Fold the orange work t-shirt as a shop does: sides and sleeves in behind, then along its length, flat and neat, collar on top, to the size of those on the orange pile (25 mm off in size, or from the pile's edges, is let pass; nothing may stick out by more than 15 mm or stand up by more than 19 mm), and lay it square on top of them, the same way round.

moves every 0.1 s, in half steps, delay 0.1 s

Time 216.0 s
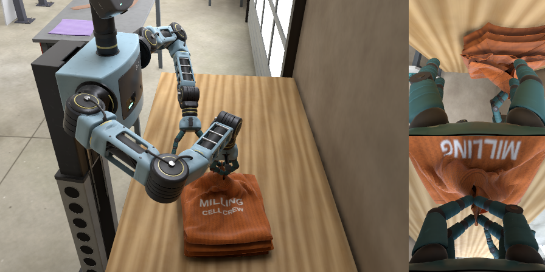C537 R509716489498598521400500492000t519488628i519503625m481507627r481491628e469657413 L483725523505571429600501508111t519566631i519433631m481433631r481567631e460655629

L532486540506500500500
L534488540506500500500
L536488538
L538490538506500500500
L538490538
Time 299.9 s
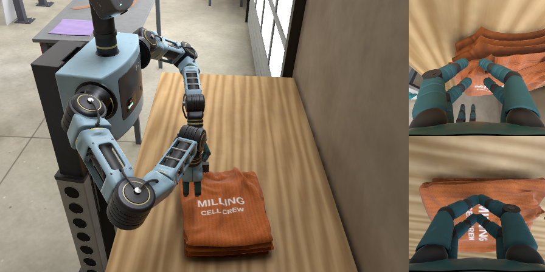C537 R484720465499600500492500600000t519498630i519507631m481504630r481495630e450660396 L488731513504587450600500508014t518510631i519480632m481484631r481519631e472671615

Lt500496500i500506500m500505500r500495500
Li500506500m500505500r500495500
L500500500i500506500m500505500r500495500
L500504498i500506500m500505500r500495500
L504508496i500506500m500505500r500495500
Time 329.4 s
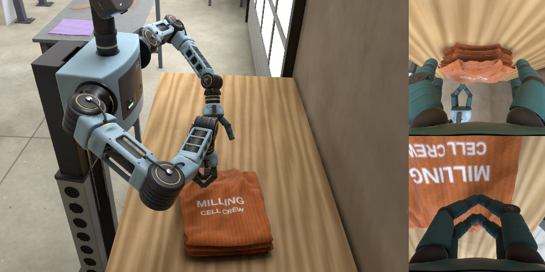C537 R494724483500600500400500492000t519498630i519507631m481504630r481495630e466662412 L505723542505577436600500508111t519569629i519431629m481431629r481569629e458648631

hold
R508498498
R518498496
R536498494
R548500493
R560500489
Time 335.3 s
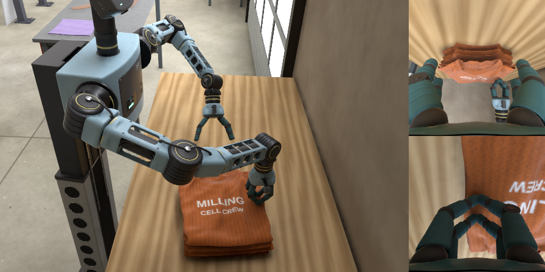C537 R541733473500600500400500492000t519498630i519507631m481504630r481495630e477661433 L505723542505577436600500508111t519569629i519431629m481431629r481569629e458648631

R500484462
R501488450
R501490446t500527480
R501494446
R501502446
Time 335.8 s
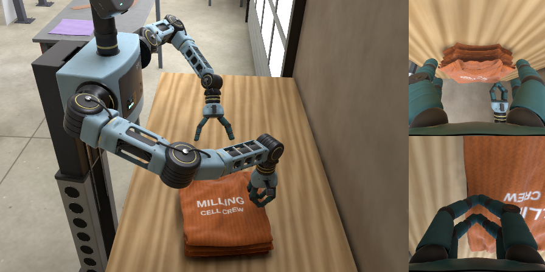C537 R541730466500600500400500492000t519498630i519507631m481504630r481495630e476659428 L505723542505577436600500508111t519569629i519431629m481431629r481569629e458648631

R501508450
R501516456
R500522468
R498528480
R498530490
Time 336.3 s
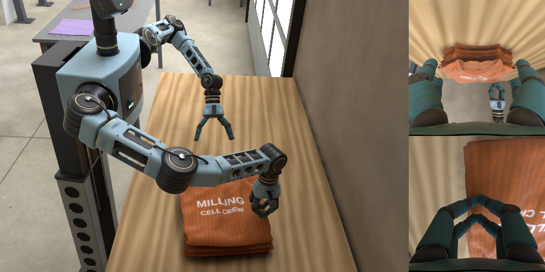C537 R542732456500600500400500492000t519498630i519507631m481504630r481495630e474660424 L505723542505577436600500508111t519569629i519431629m481431629r481569629e458648631

R498528496
R498522500t500529479
hold
R496506500
hold
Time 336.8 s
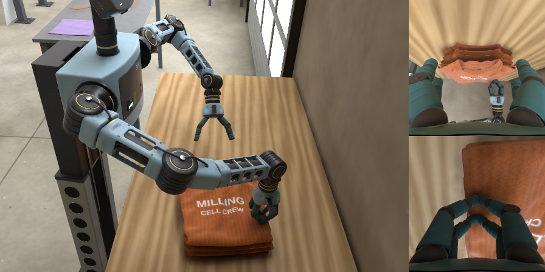C537 R542737455500600500400500492000t519498630i519507631m481504630r481495630e474662426 L505723542505577436600500508111t519569629i519431629m481431629r481569629e458648631

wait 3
R498502498
R498504498
R498506498
hold
R496506498
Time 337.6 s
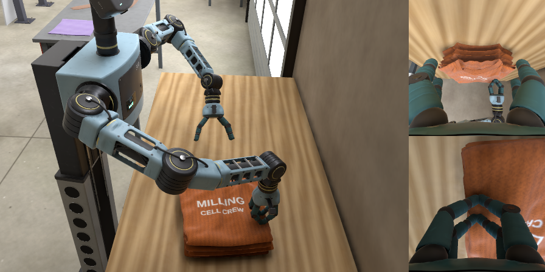C537 R542738455500600500400500492000t518498630i519507631m481504630r481495630e474662426 L505723542505577436600500508111t519569629i519431629m481431629r481569629e458648631

hold
R496506498
hold
R498508498
hold
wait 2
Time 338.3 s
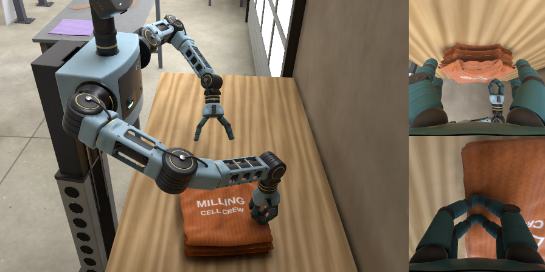C537 R542738455500600500400500492000t518498630i519507631m481504630r481495630e474662426 L504723542505577436600500508111t519569629i519431629m481431629r481569629e458648631

hold
R496498498
R496486498
R496472498
R496460498
R494458498
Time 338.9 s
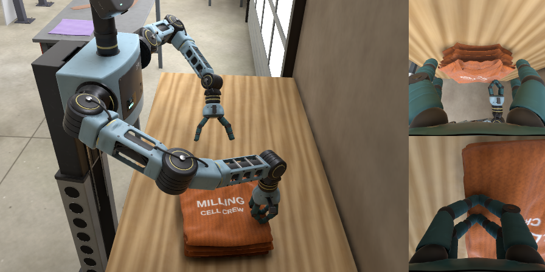C537 R542736455500600500400500492000t518498630i519507631m481504630r481495630e474662425 L505723542505577436600500508111t519569629i519431629m481431629r481569629e458648631

R488464498
R478472498
R468478498
R454482495
R444486495t500527480
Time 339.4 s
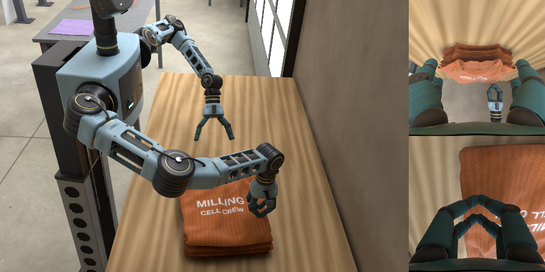C537 R538729455500600500400500492000t518498630i519507631m481504630r481495630e472659420 L505723542505577436600500508111t519569629i519431629m481431629r481569629e458648631

R444490495
R452494495
R468498498
hold
hold
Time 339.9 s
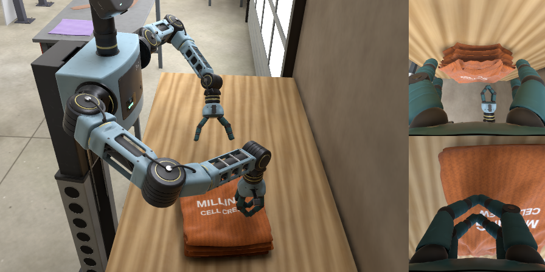C537 R529727454501600500400501492000t518498630i519507631m481504630r481495630e467658412 L505723542505577436600500508111t519569629i519431629m481431629r481569629e458648631

hold
hold
L502498496t500494502i500504502m500505502r500497502
R500498500 L506500494
R502498500 L512500492i500504502r500497502
R504496502 L516500490502500500500t500494500i500504501m500506501r500496501
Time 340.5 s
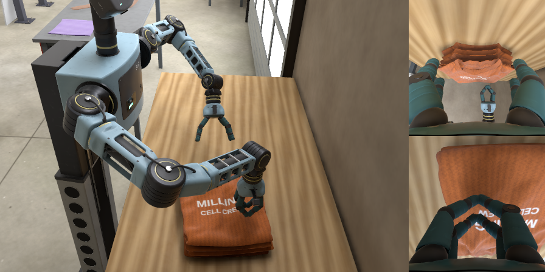C537 R529727455500600500400500492000t518498630i519507631m481504630r481495630e467659411 L505723542505577436600500508111t519565631i519434631m481434631r481567630e458649631

R506496504 L522498486i500506500m500505500r500495500
R506494504 L528498482504500500500t500496500i500505500r500495500
R508494504 L532500478t500495500i500504500m500504500r500495500
R508494504 L534500476504500498500t500495500i500505500m500504500r500495500
R510494504 L536500474506500500500t500495500m500504500r500495500
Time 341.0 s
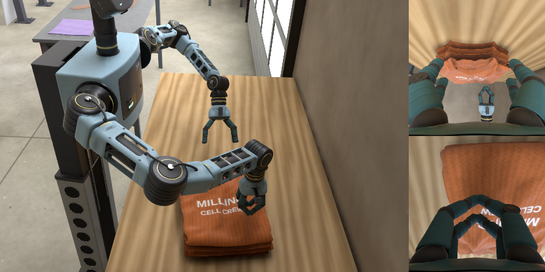C537 R531727455500600500400500492000t518498630i519507631m481504630r481495630e468658413 L511723539504578437600501508101t519557631i519440631m481441631r481560631e462653629

R510492506 L534500472t500496500i500504500m500504500r500495500
R510492506 L534498470506500500500t500495500i500504500m500504500r500495500
R510492506 L532500470t500495500i500504500m500504500r500495500
R510494506 L532500470504500498500t500495500i500504500m500504500r500495500
R508494506 L530500470504498498500t500495500i500504500m500504500r500495500
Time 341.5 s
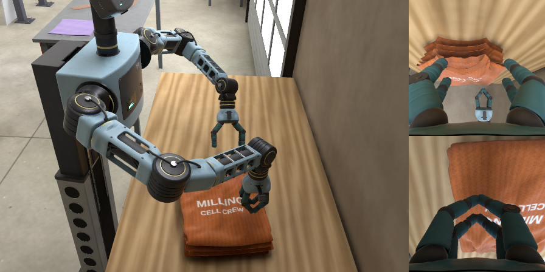C537 R533725457500600500400500492000t518498630i519507631m481504630r481495630e470658415 L519723533504580440600501508087t519550631i519446631m481447631r481553631e468659623

R508494506 L528500468506498500500t500495500i500504500m500504500r500495500
R510492506 L526500468t500495500i500504500m500504500r500495500
R510492506 L524502466504500500500t500495500i500504500m500504500r500495500
R510492506 L524502466504500498500t500495500i500504500m500504500r500495500
R510494506 L522502466506500498500t500495500i500504500m500504500r500495500
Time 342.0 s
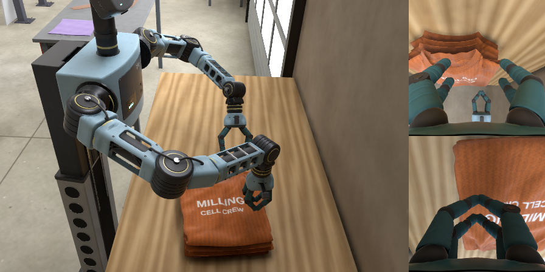C537 R536724458500600500400500492000t518498630i519507631m481504630r481495630e471657418 L525724527504582443600501508075t519543631i519451631m481452631r481547631e475664617

R510494506 L522502466t500495500i500504500m500504500r500495500
R510494506 L520504466506500500500t500495500i500504500m500504500r500495500
R508492506 L518506464t500495500i500504500m500504500r500495500
R508492504 L518506462504500500500t500495500i500504500m500504500r500495500
R510492504 L516508460504498500500t500495500i500504500m500504500r500495500
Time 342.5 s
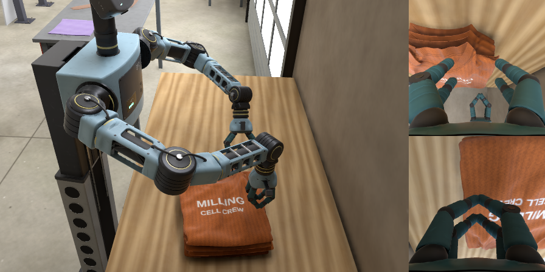C537 R538723460500600500400500492000t518498630i519507631m481504630r481495630e473657420 L530725520504584446600501508062t519535631i519457631m481457631r481540631e481667610

R510494506 L514510460506498500500t500495500i500505500m500504500r500495500e531508458
R510494506 L514512460t500495500m500505500r500495500
R508494506 L512510460504500498500t500495500i500505500r500495500
R508494506 L510510464504500498500t500495500i500505500m500505500r500495500
R506494504 L506508468t500495500i500505500m500505500r500495500
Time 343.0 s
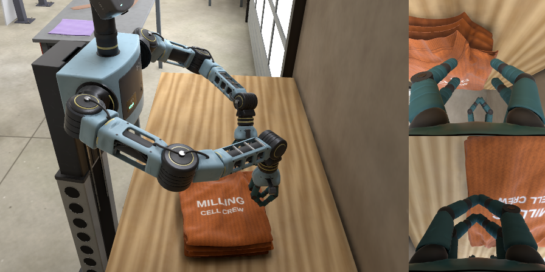C537 R541722461500600500400500492000t518498630i519507631m481504630r481495630e475656423 L534728511504586448600501508049t519528631i519462631m481462631r481533631e486669602

R504494504 L504508474t500495500i500505500m500505500r500495500
R502496502 L504506480502500500500t500495500i500505500m500505500r500495500
L502504484t500495500i500505500m500505500r500495500
R500498502 Lt500495500i500505500m500505500r500495500
Lt500495500i500505500m500505500r500495500
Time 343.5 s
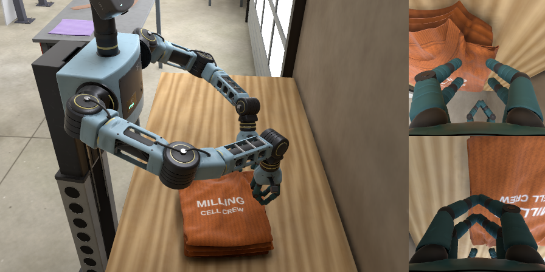C537 R542721461500600500400500492000t518498630i519507631m481504630r481495630e475656424 L535729507504586450600501508035t519521631i519469631m481469631r481527631e489671596

Lt500495500i500506500m500506500r500495500
Lt500495500i500506500m500506500r500495500
Lt500495500i500506500m500506500r500495500
Lt500495500i500506500m500506500r500495500
Lt500495500i500506500m500506500r500495500
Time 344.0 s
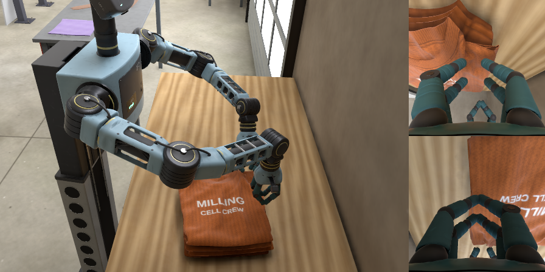C537 R542721462500600500400500492000t518498630i519507631m481504630r481495630e476656425 L535729506504586450600500508020t519513631i519477631m481477631r481520631e489671596

Lt500495500i500506500m500506500r500495500
L498500498t500495500i500506500m500506500r500495500
Lt500495500i500506500m500506500r500495500
Lt500496500i500506500m500506500r500495500
Li500506500m500506500r500495500
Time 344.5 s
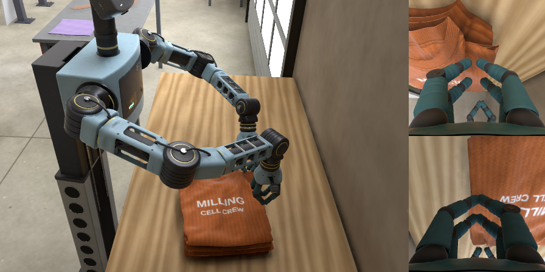C537 R542721462500600500400500492000t518498630i519507631m481504630r481495630e476656425 L535729506504586450600500508004t519506631i519485631m481485631r481513631e489671596

L496498500i500506500m500506500r500495500
Li500506500m500506500r500495500
Li500506500m500506500r500495500
L498500500t500497498i500505498m500505498r500496498
L498502500t500487493i500520489m500519490r500482490
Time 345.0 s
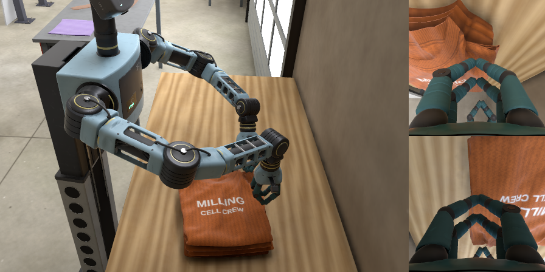C537 R542721462500600500400500492000t518498630i519507631m481504630r481495630e476656425 L535729506504586450600500508000t519505632i519492632m481493632r481507631e489671596

L498506498t500479487i500531479m500530480r500470480
L498512498t500471478i500541464m500540465r500460465
L500514500t500472479r500461466
L500516500
L500516500
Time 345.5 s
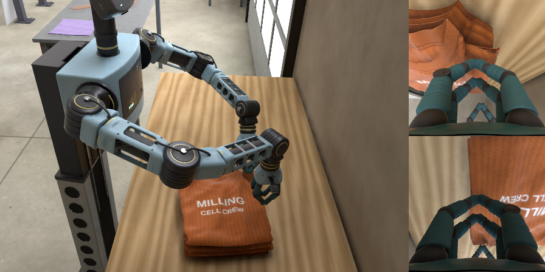C537 R542721462500600500400500492000t518498630i519507631m481504630r481495630e476656425 L535732506504586450600501508000t519502629i519493631m481495630r481504630e489672595

L498516500
L498514500t500472480
L498512500
L500508500
hold
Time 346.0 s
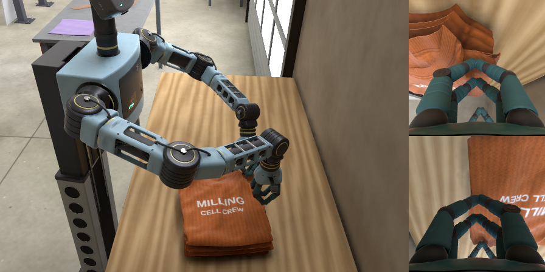C537 R542721462500600500400500492000t518498630i519507631m481504630r481495630e476656425 L535735506504586450600501508000t519502629i519493631m481495630r481504630e488673595

L498500500
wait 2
L498498498
L498500496
L500500492
L500498490
L500498488
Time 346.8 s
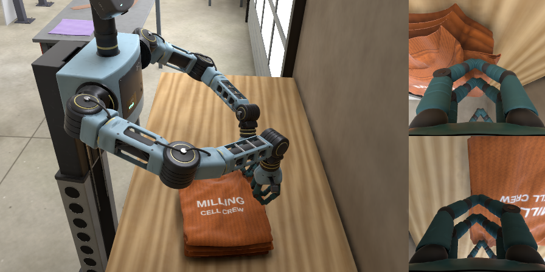C537 R542721462500600500400500492000t518498630i519507631m481504630r481495630e476656425 L536735506504586450600500508000t519502629i519493631m481495630r481504630e489673594

L500498488
L498500488
L498500488
L498500488
L498498490
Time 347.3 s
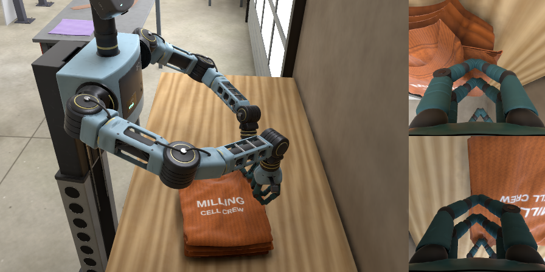C537 R542721462500600500400500492000t518498630i519507631m481504630r481495630e476656425 L536735503504586450600501508000t519502629i519493631m481495630r481504630e489673592

hold
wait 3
L498500500
L498502500
L498502498
L498502494
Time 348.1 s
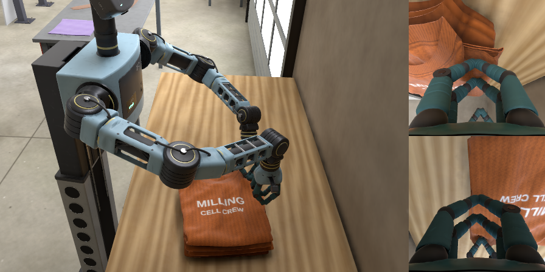C537 R542721462500600500400500492000t518498630i519507631m481504630r481495630e476656425 L536735502504586450600500508000t519502629i519493631m481495630r481504630e490673591

L498500492
L498500490
L498498490
L498498490
L500498490
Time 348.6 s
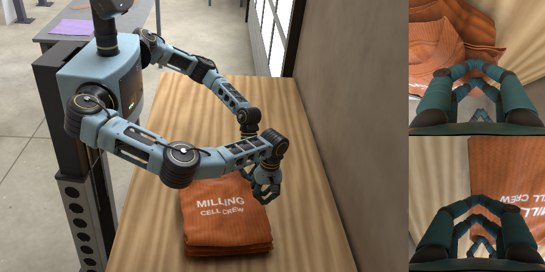C537 R542721462500600500400500492000t518498630i519507631m481504630r481495630e476656425 L536736501504586450600500508000t519502629i519493631m481495630r481504630e490674590

L500500492
hold
hold
hold
L498494500
L498492500
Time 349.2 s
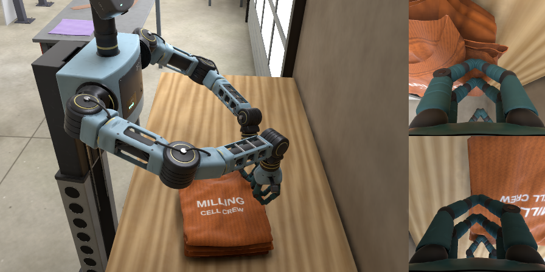C537 R542721462500600500400500492000t518498630i519507631m481504630r481495630e476656425 L536736499504586450600500508000t519502629i519493631m481495630r481504630e490674588

L498488504
L498488506
L498490512
L498494518
L496498522
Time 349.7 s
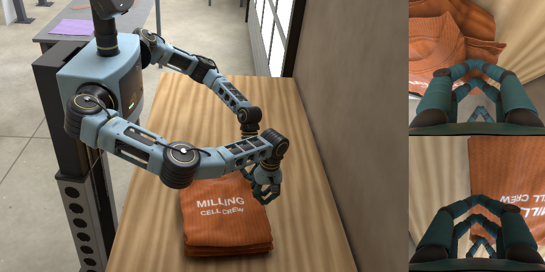C537 R542721462500600500400500492000t518498630i519507631m481504630r481495630e476656425 L536734500504586450600500508000t519502629i519493631m481495630r481504630e490673590

L494498522
L492500522
L492500520
L494506516
L494510512
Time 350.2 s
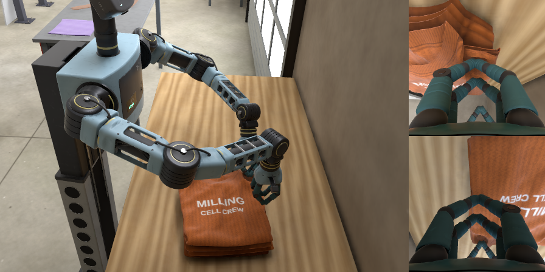C537 R542721462500600500400500492000t518498630i519507631m481504630r481495630e476656425 L536734505504586450600500508000t519502629i519493631m481495630r481504630e489673594

L494512508
L494512506
hold
hold
hold
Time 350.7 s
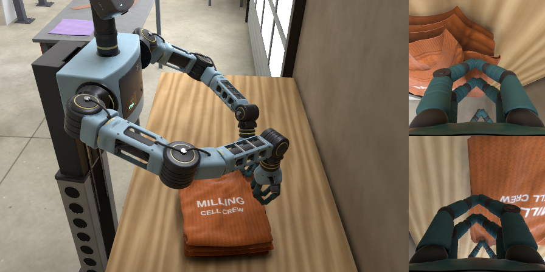C537 R542721462500600500400500492000t518498630i519507631m481504630r481495630e476656425 L535736506504586450600500508000t519502629i519493631m481495630r481504630e488673595

hold
R498498498 L498496500
R498498496 L498492500502500500500
R498498492 L498486500506500500500
R498498490 L498484498514500500500
R498496488 L498482496524500500500
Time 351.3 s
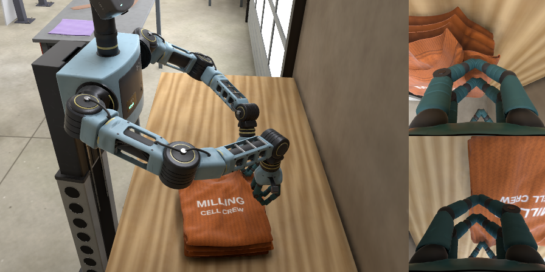C537 R542721461500600500400500492000t518498630i519507631m481504630r481495630e475656425 L535735507504587451600500508000t519502629i519493631m481495630r481504630e488673595

R498496486 L498484496532500502500
R498496484 L498488500538500502500
R498498484 L498494504540500502500
R498498486 L498498512542500503500i500541465
R498496488 L498500516542500503500
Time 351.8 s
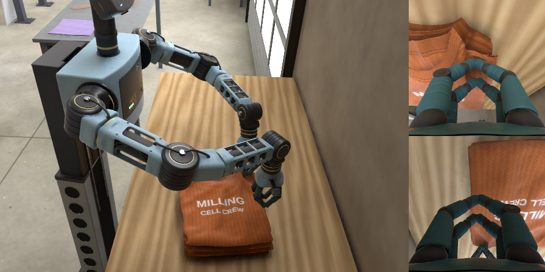C537 R543721458500600500400500492000t518498630i519507631m481504630r481495630e475656423 L535733507502596473600500508000t519502629i519493631m481495630r481504630e493669588

R498496488 L498500516542500503500t500473481
R498496486 L498502512542500503500
R498498486 L498506506540500502500
R498498486 L498510500540500502500
R498496486 L498512498530500502500
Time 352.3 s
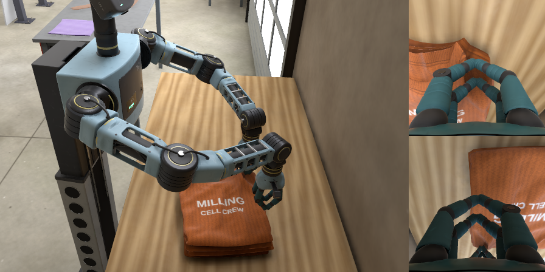C537 R543721455500600500400500492000t518498630i519507631m481504630r481495630e474655422 L535734510500600502600500508000t519502629i519493631m481495630r481504630e498666577

R498496488 L498514498
R498496492 L496512500
R496498496 L498510502t500472480
L498506502
hold
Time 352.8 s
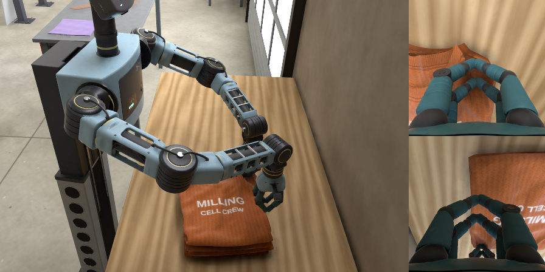C537 R543720453500600500400500492000t518498630i519507631m481504630r481495630e474655421 L535737510499599512600500508000t519502629i519493631m481495630r481504630e499666569

R498498500
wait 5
R498498502
hold
hold
L498500502
L498502500
hold
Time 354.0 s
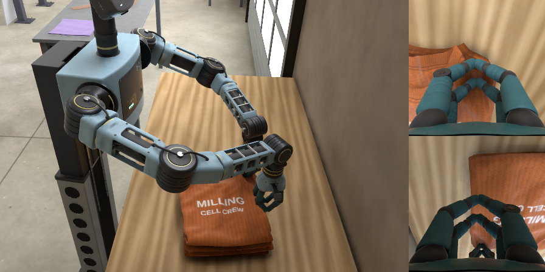C537 R543720453500600500400500492000t518498630i519507631m481504630r481495630e474655421 L535737510499599512600500508000t519502629i519493631m481495630r481504630e499666569

L498502496
L498500492
L498500488
L498500486
L498500486
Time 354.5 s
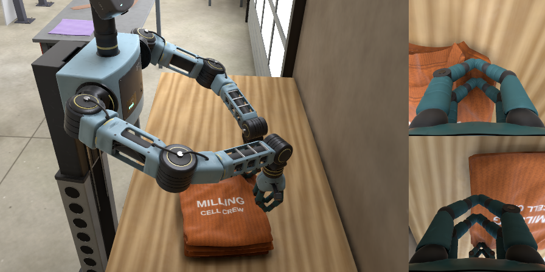C537 R543720453500600500400500492000t518498630i519507631m481504630r481495630e474655421 L535737509499599512600500508000t519502629i519493631m481495630r481504630e498666568

L498500486
L500500486
L500500486
L498500486
L498500488
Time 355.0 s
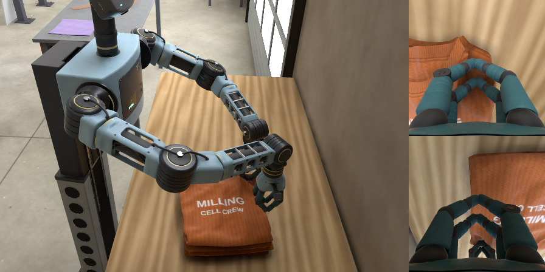C537 R543720453500600500400500492000t518498630i519507631m481504630r481495630e474655421 L535737506499599512600500508000t519502629i519493631m481495630r481504630e498666565

L498500492
L498500494
hold
hold
hold
hold
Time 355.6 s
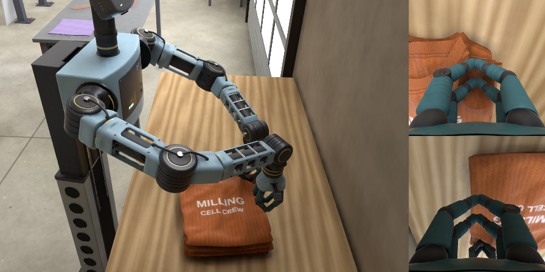C537 R543720453500600500400500492000t518498630i519507631m481504630r481495630e474655421 L535737504499599512600500508000t519502629i519493631m481495630r481504630e498666563

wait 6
L498500502494500500500
L498502502488500498500
L498502504480500498500
L498504504474500498500
L498504506470500498500
L498504504470500498500
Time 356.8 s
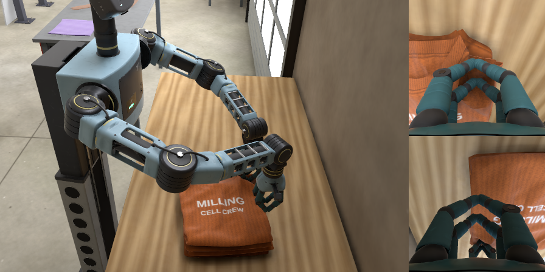C537 R543720453500600500400500492000t518498630i519507631m481504630r481495630e474655421 L535738505500600503600500508000t519502629i519493631m481495630r481504630e498667568

L498504504474500498500
L498504502478500498500
L498504502484500500500
L498504500
hold
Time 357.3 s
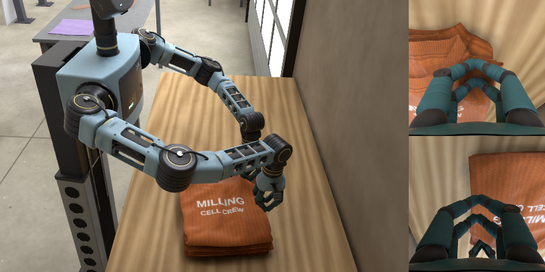C537 R543720453500600500400500492000t518498630i519507631m481504630r481495630e474655421 L535738505502599485600500508000t519502629i519493631m481495630r481504630e496669578

hold
hold
L498502500492498498500
L498500502484498498500
L498500502476500498500
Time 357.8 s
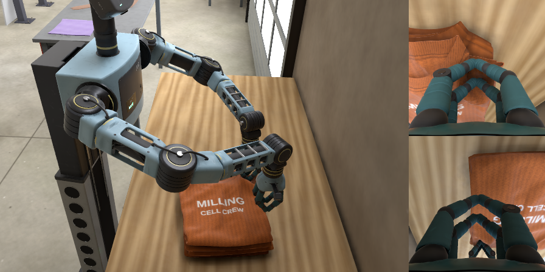C537 R543720453500600500400500492000t518498630i519507631m481504630r481495630e474655421 L535738505502598482600500508000t519502629i519493631m481495630r481504630e496670579

L498502504472500498500
L498502504474500498500
L498502502478500498500
L496502500486500498500
hold
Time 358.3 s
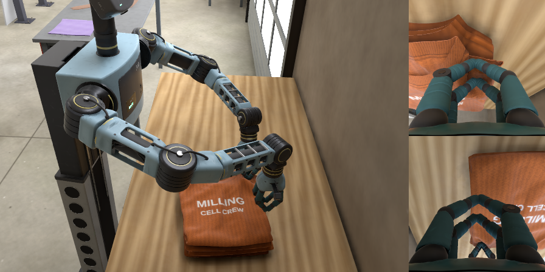C537 R543720453500600500400500492000t518498630i519507631m481504630r481495630e474655421 L535737506503594466600500508000t519502629i519493631m481495630r481504630e493671587

L492504498496500500500
L490504498
L486502498
L486502498
R496498500 L484502498
